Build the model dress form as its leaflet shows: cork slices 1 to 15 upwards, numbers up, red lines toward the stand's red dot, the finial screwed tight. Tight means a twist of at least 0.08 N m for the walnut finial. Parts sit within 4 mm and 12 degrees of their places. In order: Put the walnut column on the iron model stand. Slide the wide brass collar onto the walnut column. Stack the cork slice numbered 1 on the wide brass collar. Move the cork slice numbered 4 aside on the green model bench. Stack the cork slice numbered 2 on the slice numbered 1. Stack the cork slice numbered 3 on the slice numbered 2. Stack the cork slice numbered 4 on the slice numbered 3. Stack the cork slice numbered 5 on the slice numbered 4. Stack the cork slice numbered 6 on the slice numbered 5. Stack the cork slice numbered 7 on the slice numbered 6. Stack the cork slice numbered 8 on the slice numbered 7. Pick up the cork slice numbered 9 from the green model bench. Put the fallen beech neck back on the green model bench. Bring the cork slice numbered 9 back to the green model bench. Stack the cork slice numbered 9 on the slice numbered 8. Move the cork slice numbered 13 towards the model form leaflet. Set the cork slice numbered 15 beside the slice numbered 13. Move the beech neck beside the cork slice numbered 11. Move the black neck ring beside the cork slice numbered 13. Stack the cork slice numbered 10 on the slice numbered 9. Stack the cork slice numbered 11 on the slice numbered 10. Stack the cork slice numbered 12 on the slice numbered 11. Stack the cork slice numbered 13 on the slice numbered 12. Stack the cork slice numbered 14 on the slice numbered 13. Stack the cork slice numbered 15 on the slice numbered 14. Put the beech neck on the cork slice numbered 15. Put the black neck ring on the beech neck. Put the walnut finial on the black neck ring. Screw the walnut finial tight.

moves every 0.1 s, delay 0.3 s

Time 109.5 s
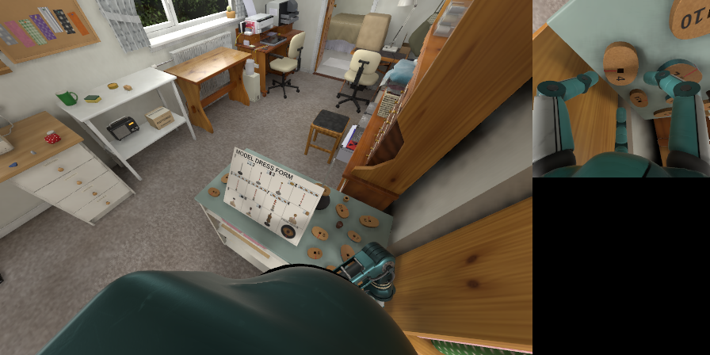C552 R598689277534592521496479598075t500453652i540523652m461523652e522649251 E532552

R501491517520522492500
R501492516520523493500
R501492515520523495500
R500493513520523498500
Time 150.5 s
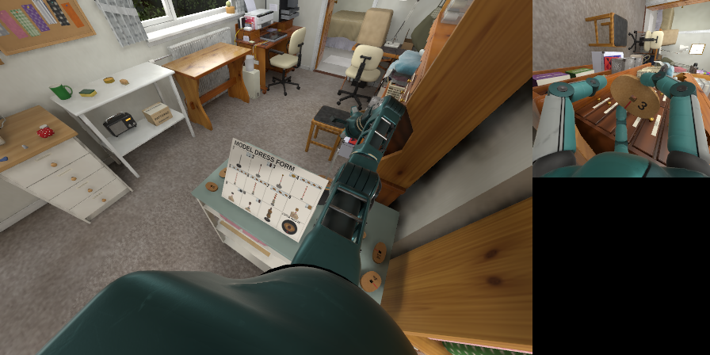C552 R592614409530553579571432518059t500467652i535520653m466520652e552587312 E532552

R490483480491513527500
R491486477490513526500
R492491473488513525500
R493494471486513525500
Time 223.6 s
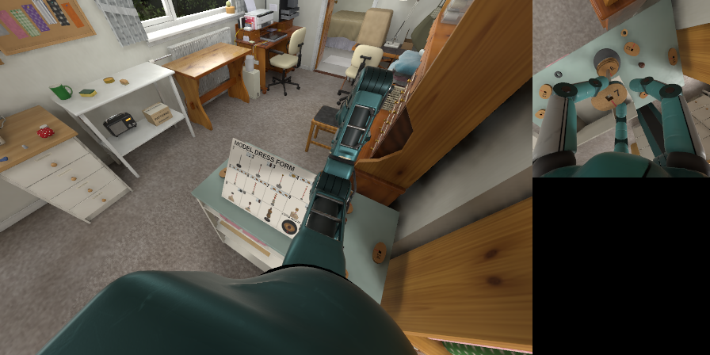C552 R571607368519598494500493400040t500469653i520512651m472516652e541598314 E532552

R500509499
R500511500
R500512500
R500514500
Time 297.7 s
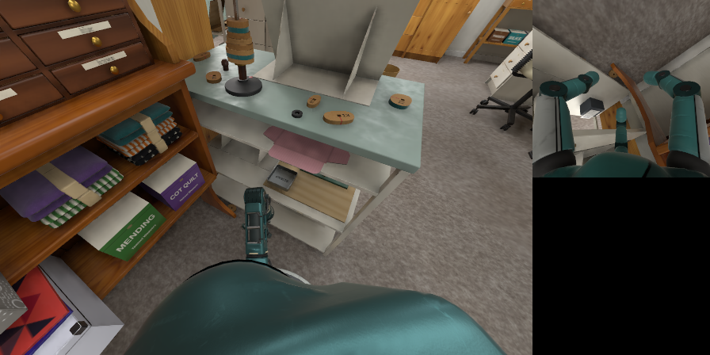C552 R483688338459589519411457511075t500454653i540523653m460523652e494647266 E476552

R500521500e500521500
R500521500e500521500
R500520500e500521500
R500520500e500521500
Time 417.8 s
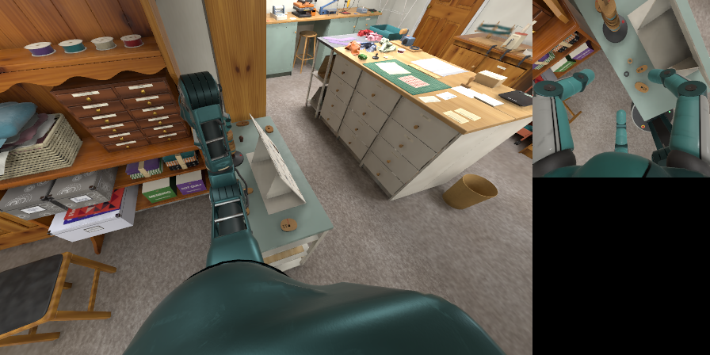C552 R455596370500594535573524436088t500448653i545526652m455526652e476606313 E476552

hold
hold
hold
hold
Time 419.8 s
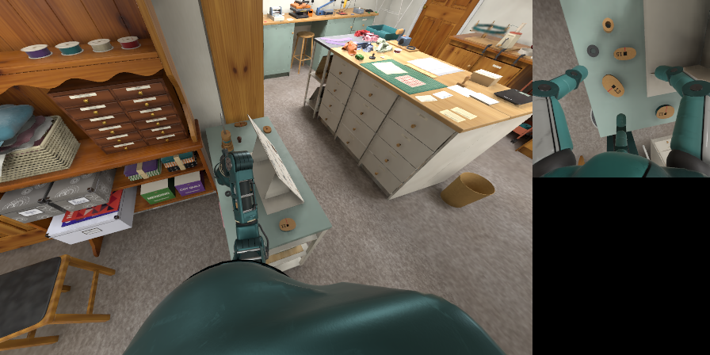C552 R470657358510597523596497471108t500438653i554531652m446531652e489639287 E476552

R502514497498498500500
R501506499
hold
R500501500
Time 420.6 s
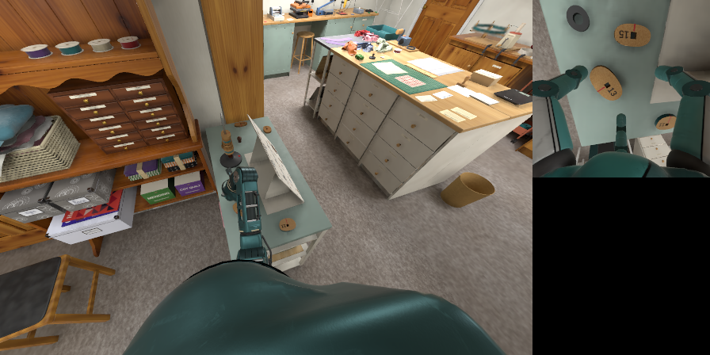C552 R474675354513598516598490483108t500438653i554531652m446531652e491642281 E476552

R501516503
R502520503
R502519502
R501515501
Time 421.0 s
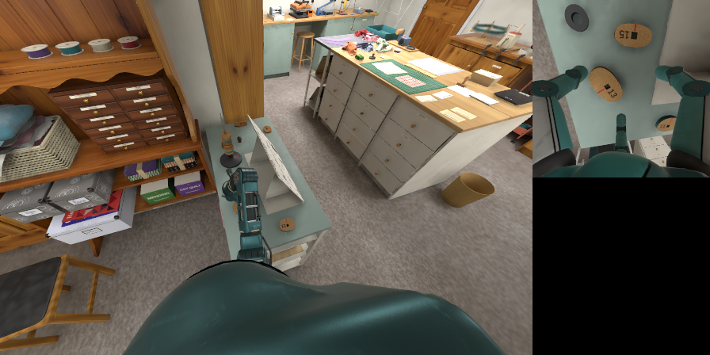C552 R474678354513598516598490483108t500438653i554531652m446531652e491642280 E476552

R501510501
R501506501
R500504501
hold
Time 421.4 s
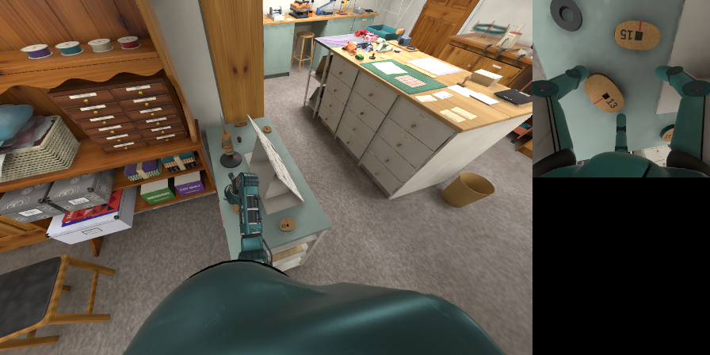C552 R474685355513598516598490483108t500438653i554531652m446531652e491643279 E476552

R500501500
Rt500504500i497498500m503498500
Rt500510500i492495500m508496500
Rt500502500i497499501m502499501
Rt500503500i494497501m506496501
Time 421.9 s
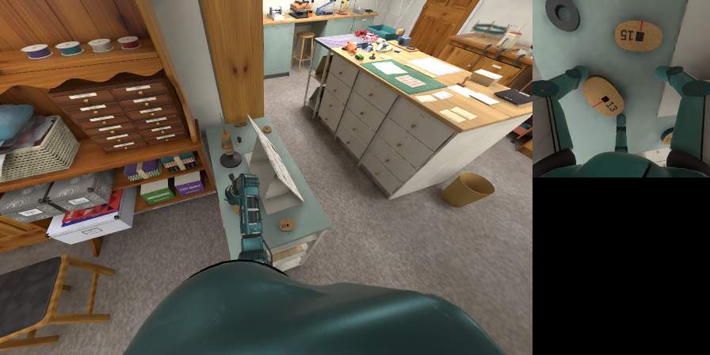C552 R474686355513598516598490483108t500438653i554531652m446531652e491643279 E476552

R500499500t500504500i494497500m507496500
R500497500
R500492500t500506500i495497500m507496500
R500487500t500508500i495497500m508495500
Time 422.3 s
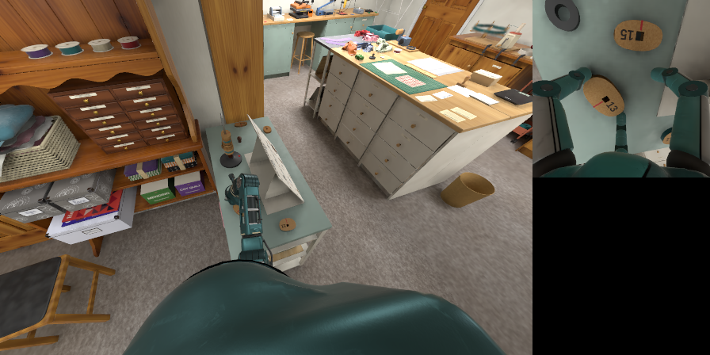C552 R475686355513598516598490483096t500443653i548528653m450529653e491643279 E476552

R500483501
R500481500t500508499
R500483500
R500488500
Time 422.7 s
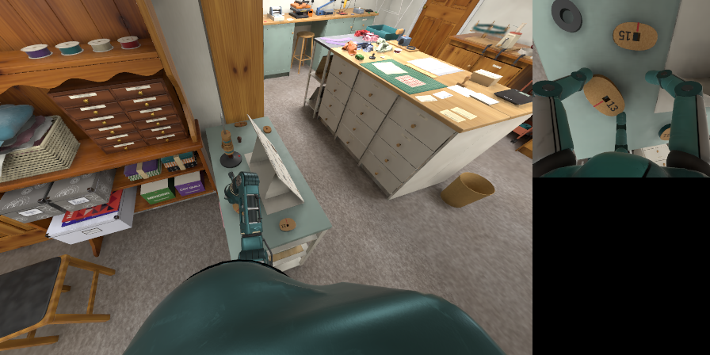C552 R475682355513598516598490483089t500445653i541524653m452528653e491643279 E476552

R500492500
R499495500
hold
hold
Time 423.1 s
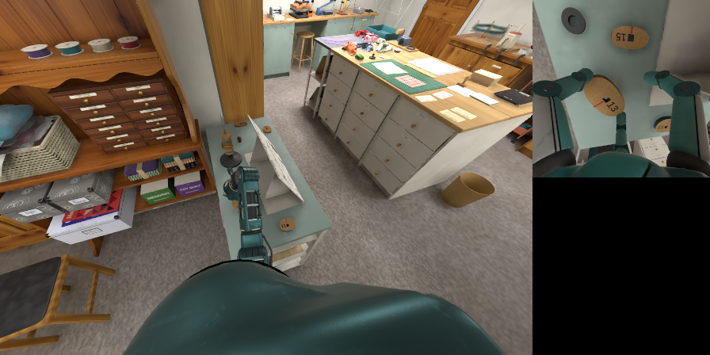C552 R475676355513598516598490483088t500446652i540523652m451528653e491642281 E476552

hold
R499490507501500503500
R497478515503501506500
R496464522505503510500
R496454526506503513500
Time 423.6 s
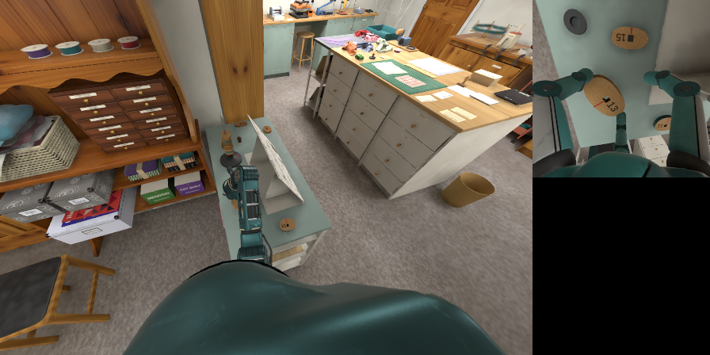C552 R474675355513598516598490483088t500446652i540523652m451528653e491642282 E476552

R498448527506503514500
R501447525506502514500
R505446522507502514500
R510446519507502513500
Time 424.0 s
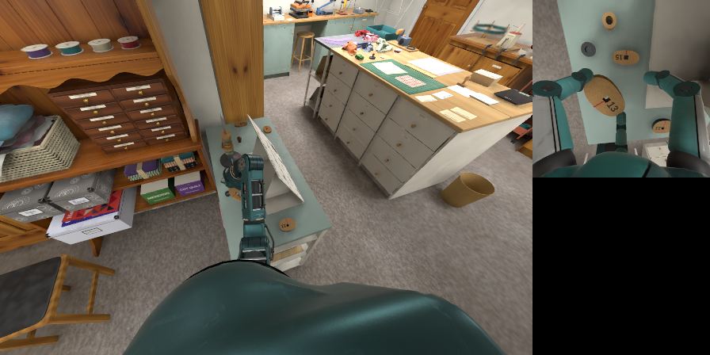C552 R472661364500597522598504480088t500446652i540523652m451528653e493637289 E476552

R515446515506502512500
R521447512506502512500
R529450509506503511500
R536455506505505510500
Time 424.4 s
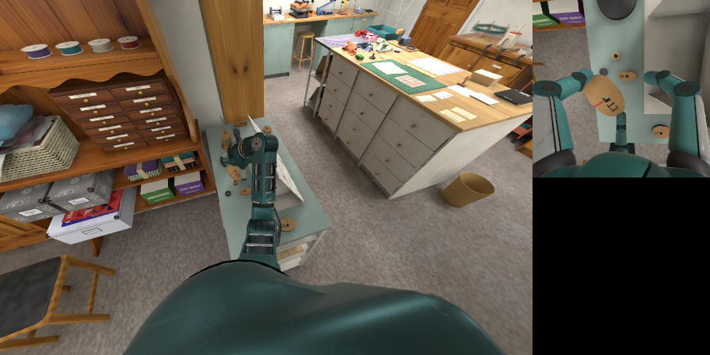C552 R474638374482593532594526478088t500446652i540523652m451528653e498630300 E476552

R544464502504507509500
R551474499503508507500
R555486497502510505500
R557497495500512503500
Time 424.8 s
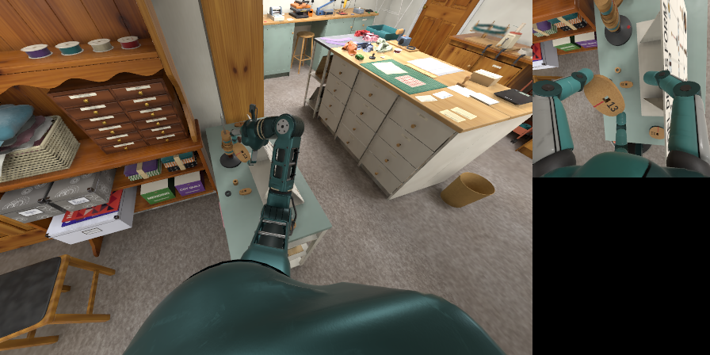C552 R485616378469586541587543477088t500446652i540523652m451528653e509622306 E476552

R556509493498513501500
R555517491497514500500
R552524489495514499500
R548529488494513497500
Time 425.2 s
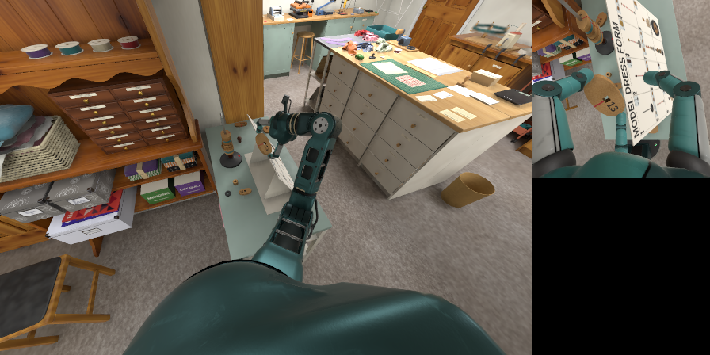C552 R508609377468582548579550466088t500446652i540523652m451528653e522620304 E476552

R545533486493513496500
R542537484493513496500
R538540482492512495500
R535541481491511494500
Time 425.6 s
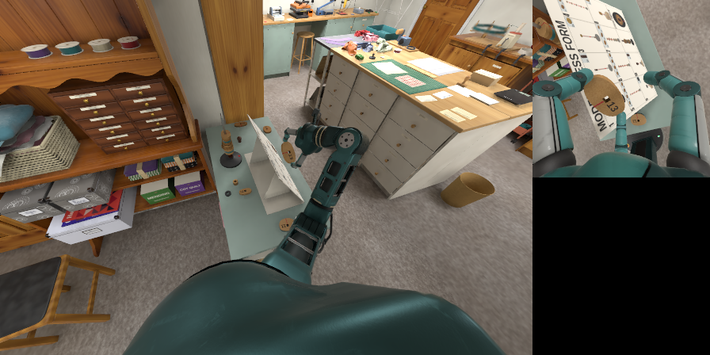C552 R531619373479585547571547448088t500446652i540523652m451528653e530623296 E476552

R531543479489510493500
R529544477488509493500
R525545474488508493500
R522546472487507492500
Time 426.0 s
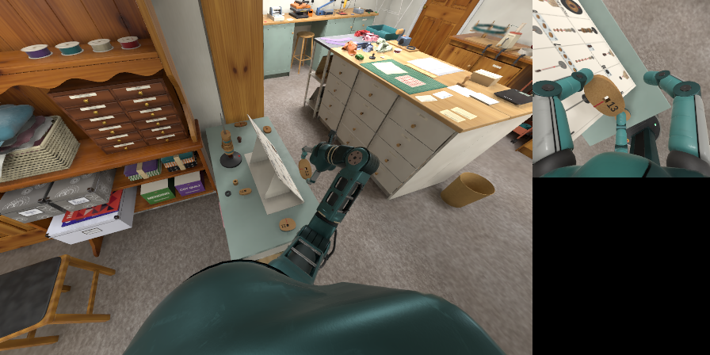C552 R548636365493592540563535431088t500446652i540523652m451528653e531629289 E476552

R519546471486505491500
R516544471485504490500
R511538475487502491500
R506529482490501494500
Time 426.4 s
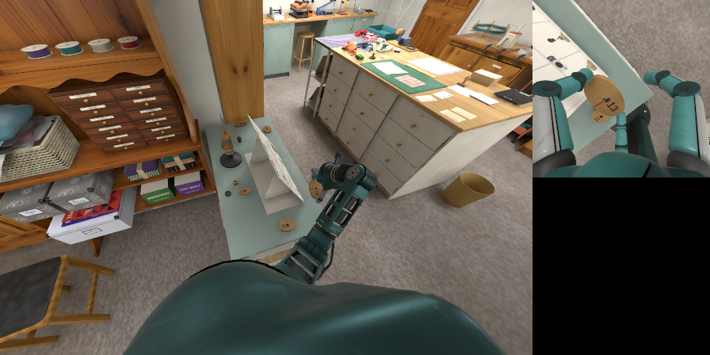C552 R560655354506597522556515419088t500446652i540523652m451528653e529634282 E476552

R503519489494500496500t500506500m510496499
R501512494496500498500
R500505497498500499500
R500502499
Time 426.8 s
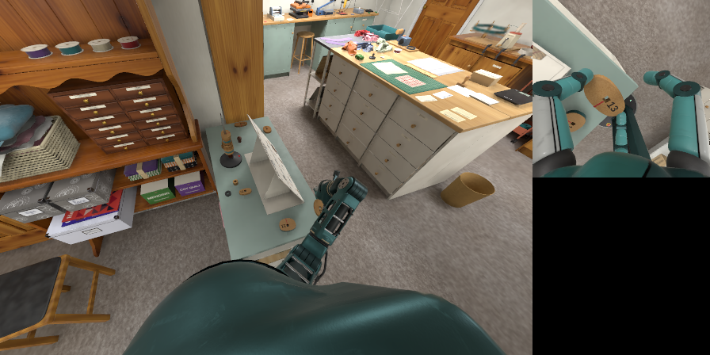C552 R566672342518598504554493416087t500446652i540523652m451528653e525637278 E476552

hold
hold
hold
R500508500501500500500
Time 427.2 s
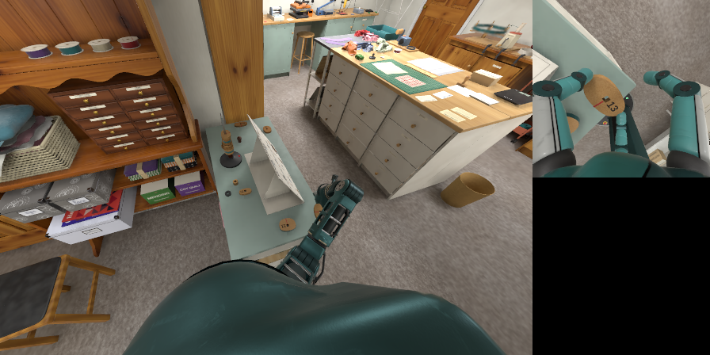C552 R566675341520598500554489417088t500445653i540523652m452528652e524638278 E476552

R499517499
R499520499501501501500
R500518500
R500515500
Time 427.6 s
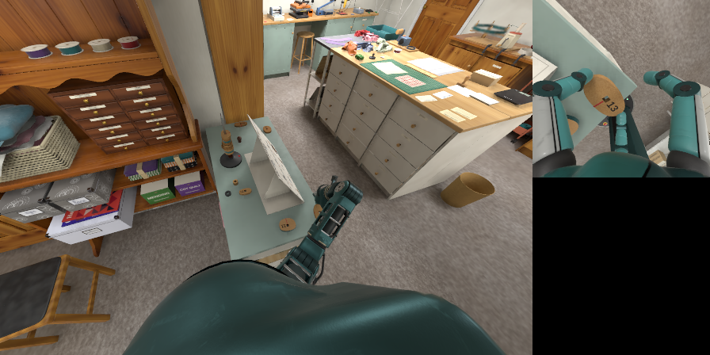C552 R566678341520598501554490416088t500445653i540523652m452528652e524638277 E476552

R500511499
R500507500
R500505500
hold
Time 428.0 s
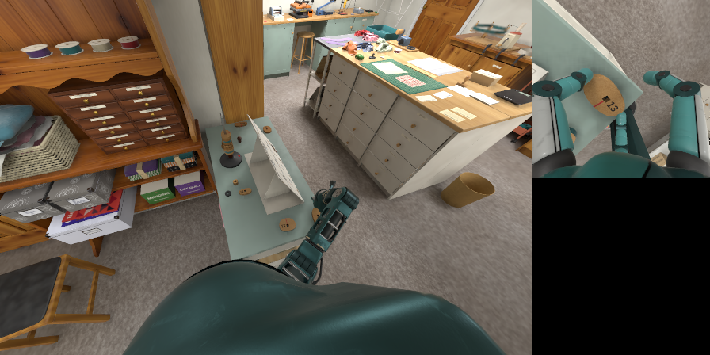C552 R566685340520598501553490416088t500445653i540523652m452528652e522640276 E476552

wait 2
Rt500503500m504498500
Rt500500499m501500500
R500499500t500499500i501501500m499500500
Rt500499500i502501500m499501500
Rt500498500i503502500m498501500
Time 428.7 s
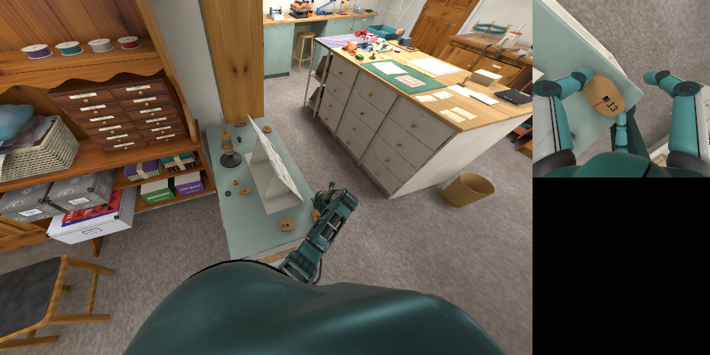C552 R566687340520598501553490416088t500445653i540523652m451528652e522640275 E476552

Rt500498500i503502500m498501500
Rt500494500i510506500m495503500
Rt500496500i511506500m496502500
Rt500499500m499501500
hold
